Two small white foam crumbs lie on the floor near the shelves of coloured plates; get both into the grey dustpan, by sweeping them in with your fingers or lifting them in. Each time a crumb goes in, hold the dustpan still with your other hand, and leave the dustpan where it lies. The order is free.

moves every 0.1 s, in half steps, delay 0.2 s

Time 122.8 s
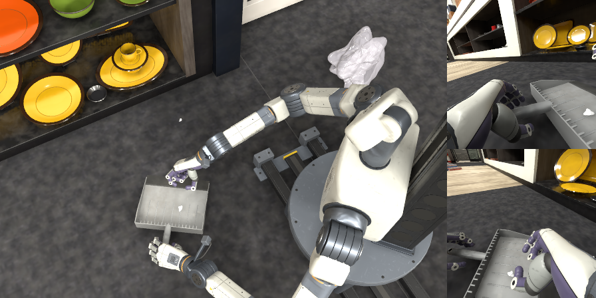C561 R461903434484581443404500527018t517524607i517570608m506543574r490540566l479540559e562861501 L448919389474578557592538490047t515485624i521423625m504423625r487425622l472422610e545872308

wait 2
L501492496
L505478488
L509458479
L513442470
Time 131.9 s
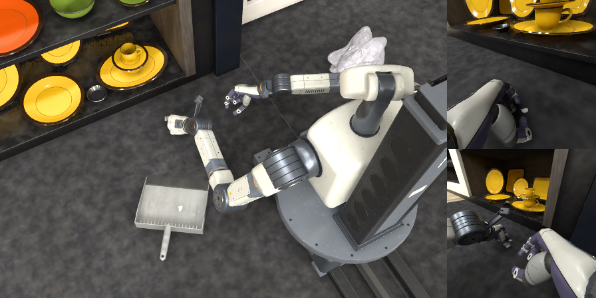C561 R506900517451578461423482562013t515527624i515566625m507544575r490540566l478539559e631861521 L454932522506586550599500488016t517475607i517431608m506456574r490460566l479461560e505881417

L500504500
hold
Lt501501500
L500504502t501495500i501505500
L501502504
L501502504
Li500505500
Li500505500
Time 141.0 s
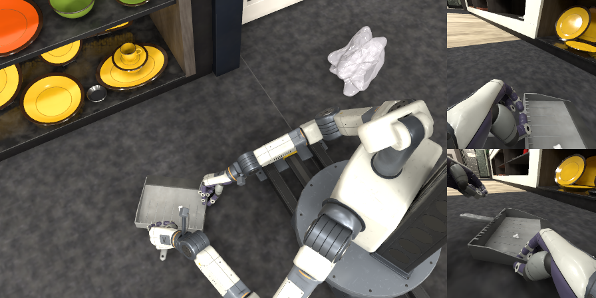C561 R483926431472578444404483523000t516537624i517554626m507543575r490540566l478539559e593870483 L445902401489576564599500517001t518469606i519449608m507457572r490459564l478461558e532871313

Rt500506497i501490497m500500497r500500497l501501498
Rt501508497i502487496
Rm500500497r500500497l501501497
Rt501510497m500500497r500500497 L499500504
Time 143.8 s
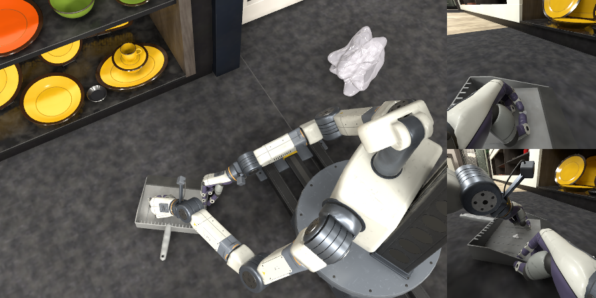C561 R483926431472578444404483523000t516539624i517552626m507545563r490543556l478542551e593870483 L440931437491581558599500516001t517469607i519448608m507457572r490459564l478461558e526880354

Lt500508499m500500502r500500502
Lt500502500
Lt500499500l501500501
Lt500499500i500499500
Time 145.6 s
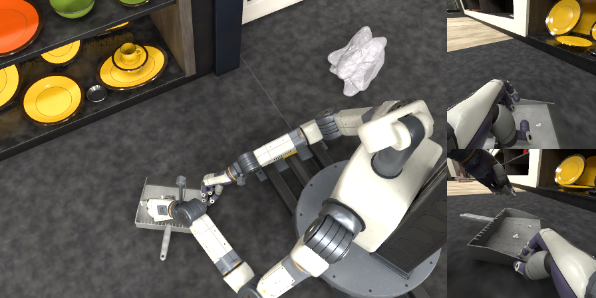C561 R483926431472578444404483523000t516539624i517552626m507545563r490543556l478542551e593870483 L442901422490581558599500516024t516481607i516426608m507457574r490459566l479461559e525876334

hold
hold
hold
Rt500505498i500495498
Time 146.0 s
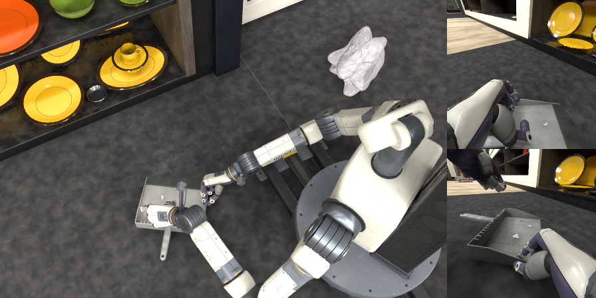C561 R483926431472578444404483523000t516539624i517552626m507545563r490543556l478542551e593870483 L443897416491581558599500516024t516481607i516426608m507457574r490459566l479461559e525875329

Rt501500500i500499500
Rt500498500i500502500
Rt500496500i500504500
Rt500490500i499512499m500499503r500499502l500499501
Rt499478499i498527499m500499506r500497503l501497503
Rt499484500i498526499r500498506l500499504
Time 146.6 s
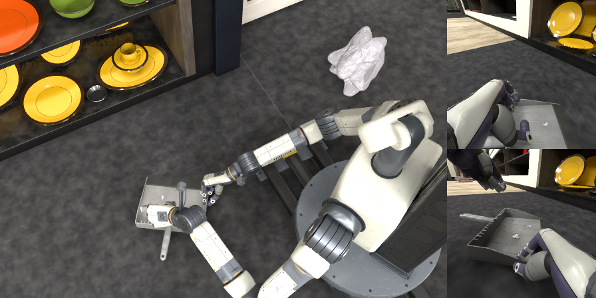C561 R483926431472578444404483523000t516535624i517553626m507545563r490543556l478542551e593870483 L443897416491581558599500516024t516481607i516426608m507457574r490459566l479461559e525875329

Rt499491500i499513499m500500507r500499504l500499503
Rt500499500i500500499m500500506r500500503l500501504
Ri500496500r500500502l501499504
Rr500500502l501499504
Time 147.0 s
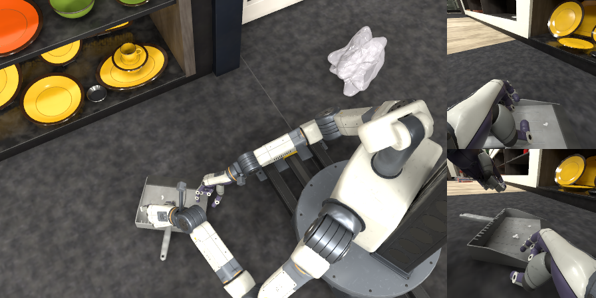C561 R483926431472578444404483523027t515518624i515578625m507543571r490541561l478540555e593870483 L443897416491581558599500516024t516481607i516426608m507457574r490459566l479461559e525875329

Rr500500502
R500490502r500500502
R500474508r500500502
R502450518r500500502
R504428526
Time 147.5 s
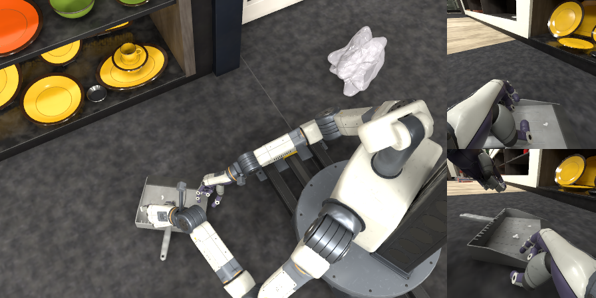C561 R483926431472578444404483523025t515519624i515575625m507543574r490540564l479539559e593870483 L443897416491581558599500516024t516481607i516426608m507457574r490459566l479461559e525875329

R511412534e513468561
R517404545e517458570
R525410553e526456572
R532418556
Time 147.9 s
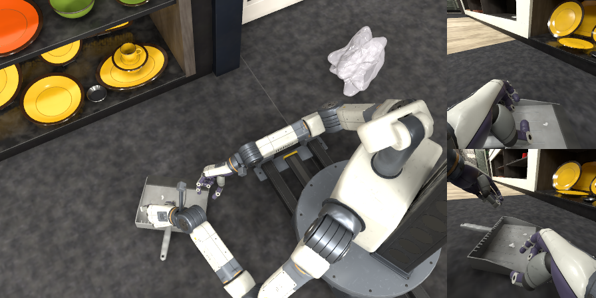C561 R484913436472578444404482523025t515519624i515575625m507543574r490540566l479539559e595867490 L443897416491581558599500516024t516481607i516426608m507457574r490459566l479461559e525875329

R534434554
R529448544
R519466528
hold
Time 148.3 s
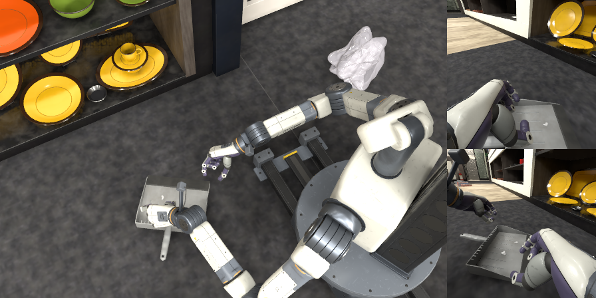C561 R490897447472578444404482524025t515519624i515575625m507543574r490540566l479539559e602859503 L443897416491581558599500516024t516481607i516426608m507457574r490459566l479461559e525875329

hold
hold
R500500500
hold
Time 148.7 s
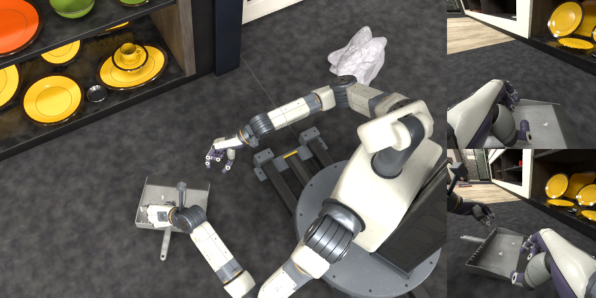C561 R492893450472578444404483523025t515519624i515575625m507543574r490540566l479539559e604856507 L443897416491581558599500516024t516481607i516426608m507457574r490459566l479461559e525875329

hold
hold
hold
hold
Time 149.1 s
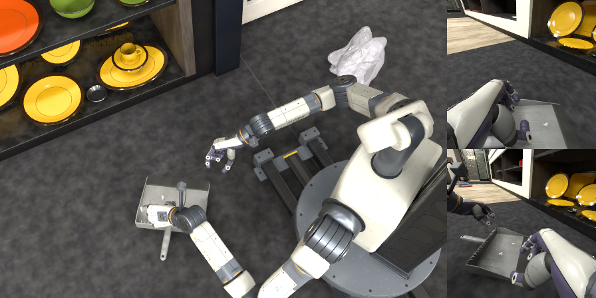C561 R492893450472578444404483523025t515519624i515575625m507543574r490540566l479539559e604856507 L443897416491581558599500516024t516481607i516426608m507457574r490459566l479461559e525875329

hold
hold
hold
hold
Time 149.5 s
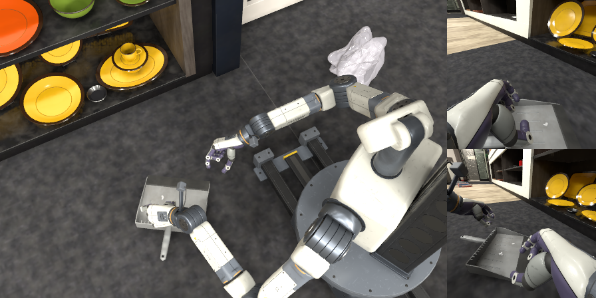C561 R492893450472578444404483523025t515519624i515575625m507543574r490540566l479539559e604856507 L443897416491581558599500516024t516481607i516426608m507457574r490459566l479461559e525875329

done
